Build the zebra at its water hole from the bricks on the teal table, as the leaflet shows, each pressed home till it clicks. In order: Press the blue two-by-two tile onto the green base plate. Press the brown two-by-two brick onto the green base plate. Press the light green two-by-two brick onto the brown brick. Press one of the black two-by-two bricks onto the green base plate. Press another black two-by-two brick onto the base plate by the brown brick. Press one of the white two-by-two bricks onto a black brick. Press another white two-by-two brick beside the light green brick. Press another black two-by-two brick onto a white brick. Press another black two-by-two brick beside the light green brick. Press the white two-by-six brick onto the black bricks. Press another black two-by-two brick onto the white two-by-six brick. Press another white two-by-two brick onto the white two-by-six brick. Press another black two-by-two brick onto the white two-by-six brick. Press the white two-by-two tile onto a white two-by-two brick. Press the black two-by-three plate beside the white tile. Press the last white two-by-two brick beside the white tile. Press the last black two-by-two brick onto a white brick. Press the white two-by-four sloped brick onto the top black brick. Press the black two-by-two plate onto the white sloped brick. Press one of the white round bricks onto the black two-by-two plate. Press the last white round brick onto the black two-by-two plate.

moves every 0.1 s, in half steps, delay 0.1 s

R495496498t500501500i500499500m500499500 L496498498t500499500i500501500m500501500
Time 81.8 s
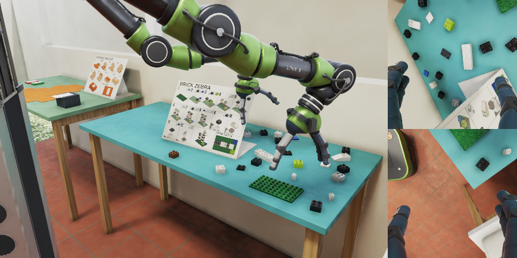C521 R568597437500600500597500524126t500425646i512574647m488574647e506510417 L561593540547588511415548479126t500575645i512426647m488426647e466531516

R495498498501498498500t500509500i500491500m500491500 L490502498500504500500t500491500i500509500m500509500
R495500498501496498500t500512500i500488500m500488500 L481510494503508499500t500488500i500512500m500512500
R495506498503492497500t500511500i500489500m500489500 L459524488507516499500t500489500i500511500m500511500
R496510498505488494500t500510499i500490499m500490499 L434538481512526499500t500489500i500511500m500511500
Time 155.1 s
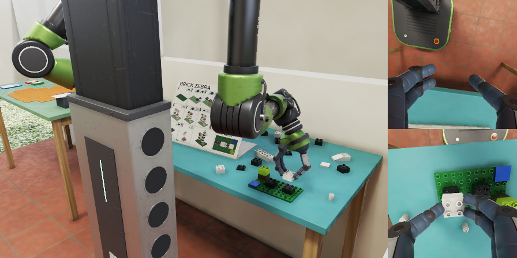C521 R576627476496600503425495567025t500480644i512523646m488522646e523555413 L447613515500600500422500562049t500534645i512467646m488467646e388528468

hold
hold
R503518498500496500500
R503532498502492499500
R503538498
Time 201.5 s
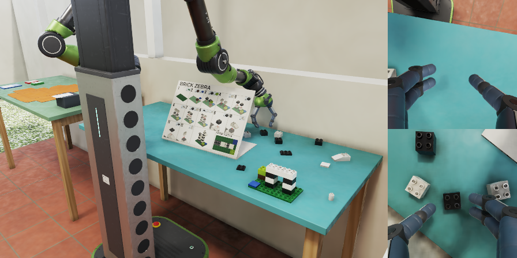C521 R583633612502597476400500493050t500466646i512533646m488533647e517547560 L413613622499600500422500563049t500534645i512467646m488467646e354528576

hold
R502512499t500505500i500495500m500495500
R502526496
R502540496t500506500i500495500m500495500
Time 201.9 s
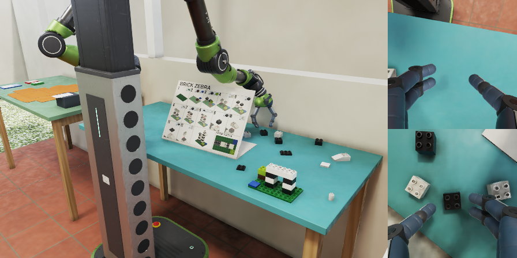C521 R583634612502597476400500493048t500467646i512532647m488532647e517547560 L414613622499600500422500563049t500534645i512467646m488467646e354528576

R502544496t500506500i500495500m500495500
R501534497t500506500i500495500m500495500
Rt500506500i500495500m500495500
Rt500506500i500495500m500495500
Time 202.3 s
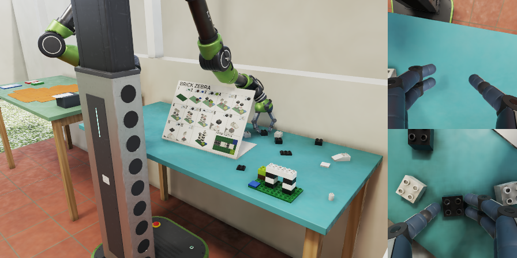C521 R584641612502597476400500493034t500474646i512525646m488526647e520544564 L414613622499600500422500563049t500534645i512467646m488467646e354528576

Rt500506500i500495500m500495500
Rt500506498i500496499m500496499
Rt500518492i500487495m500486495
Rt500529485i500478491m500478491
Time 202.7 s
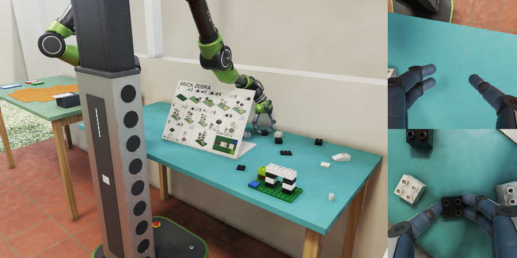C521 R584641612502597476400500493028t500478646i512523647m488523647e520544564 L414613622499600500422500563049t500534645i512467646m488467646e354528576

R499500498t500531484i500475490m500475490
Ri500474490m500474490
Rm500474489
R499492498
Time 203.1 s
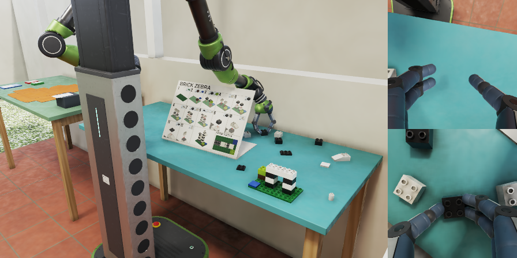C521 R584642612502597476400500493025t500481644i512523646m488523647e520544564 L414613622499600500422500563049t500534645i512467646m488467646e354528576

R499482498
R500464493500502500500
R505446482500506500500
R510428460500510500500
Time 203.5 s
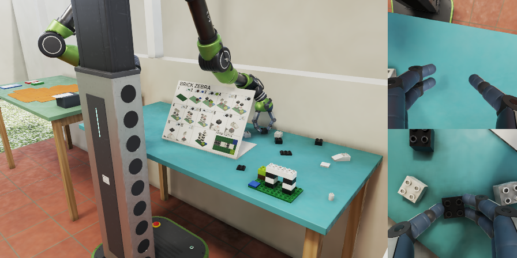C521 R584638611502597476400500493025t500481644i512523646m488523646e519545562 L414613622499600500422500563049t500534645i512467646m488467646e354528576

R512420433501514502500
R512420407499516503500
R509428390499518503500
R505438381498520501500
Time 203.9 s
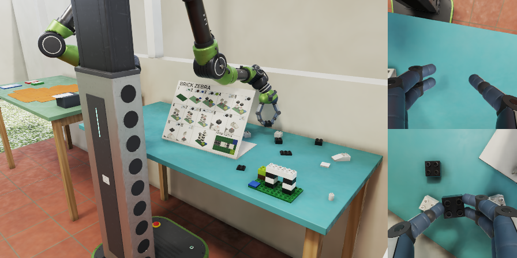C521 R586625600499597476400500501025t500481644i512523646m488523646e514550552 L414613622499600500422500563049t500534645i512467646m488467646e354528576

R501448374498520501500
R499458371498520501500
R495464368498520501500
R492470368498520501500
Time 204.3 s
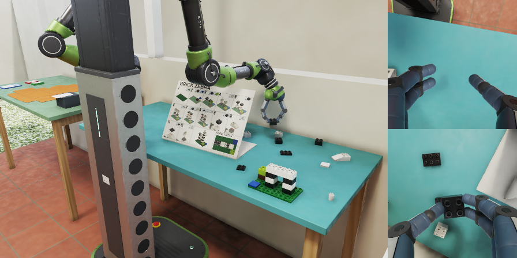C521 R586616579496597477401499513025t500481644i512523646m488523646e507554540 L414613622499600500422500563049t500534645i512467646m488467646e354528576

R491474366498522501500
R489478367498522501500
R488482365498522501500t500528486i500474489m500473489
R486484367498522501500
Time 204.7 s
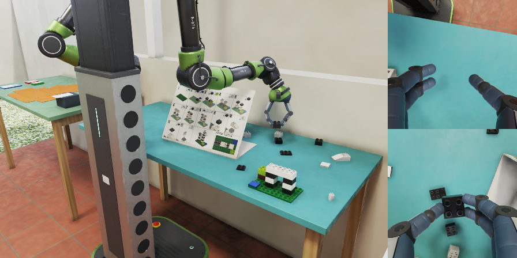C521 R585612556492597477403498526025t500481644i512522646m488523646e498555531 L414613622499600500422500563049t500534645i512467646m488467646e354528576

R486486367498522501500
R486488367498522501500
R486490367498522501500
R485494368498522501500
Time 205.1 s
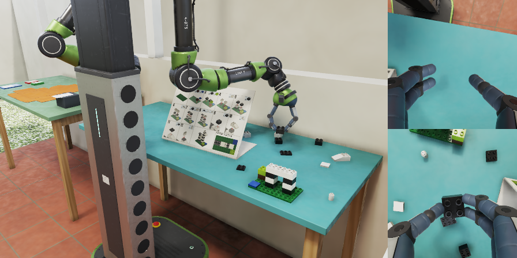C521 R582610533488597479408497538025t500480644i512522646m488523646e491555528 L413613622500600500422500563049t500534645i512467646m488467646e354528576

R486494367498522501500
R485496368498522501500
R485498365498522501500
R485500365498524501500
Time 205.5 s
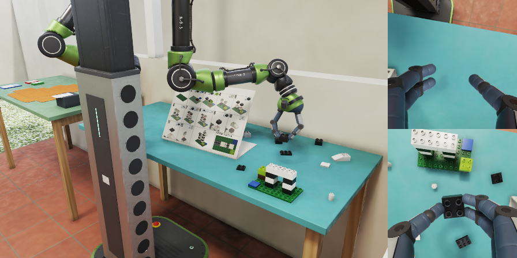C521 R580609514485597481413496548025t500480644i512522646m488523646e487555528 L413613622500600500422500563049t500534645i512467646m488467646e354528576

R485504365500524500500
R487508371500522500500
R488512380498520501500
R490518402498516501500
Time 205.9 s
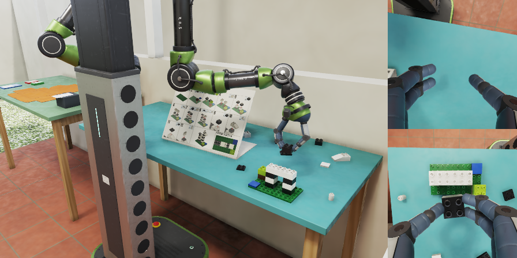C521 R577609488482597484421495561025t500480644i512522646m488523646e489555530 L413613622500600500422500563049t500534645i512467646m488467646e354528576

R495520432498512501500
R497520462498508501500
hold
hold
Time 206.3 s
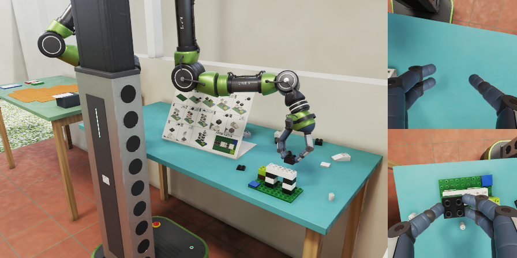C521 R576613477480597485425495566025t500480644i512522646m488523646e494555529 L414613622499600500422500563049t500534645i512467646m488467646e354528576

R500502500
hold
hold
R502516499
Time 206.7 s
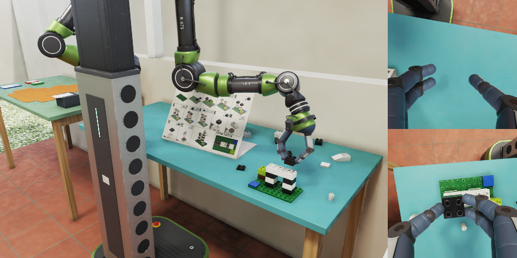C521 R576613477480597485426495567025t500480644i512522646m488523646e494555529 L413613622499600500422500563049t500534645i512467646m488467646e354528576

R502530499
R502536499
R500532500
R500524500
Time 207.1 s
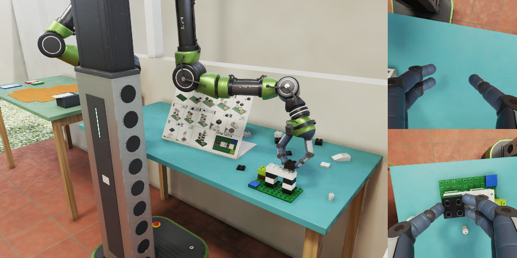C521 R576618476480597485426495567025t500480644i512522646m488523646e495555528 L414613622499600500422500563049t500534645i512467646m488467646e354528576

R498518501
R500514500
R500512500t500527487i500473489m500473488
R500516500
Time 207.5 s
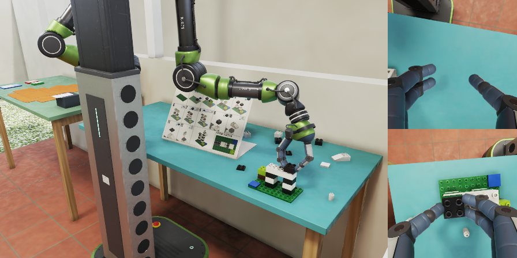C521 R576620476480597485426495567025t500481644i512523646m488523646e495555528 L413613622500600500422500563049t500534645i512467646m488467646e354528576

R500518500
R500520500
R500520500
R500522500t500530485i500475491m500475491
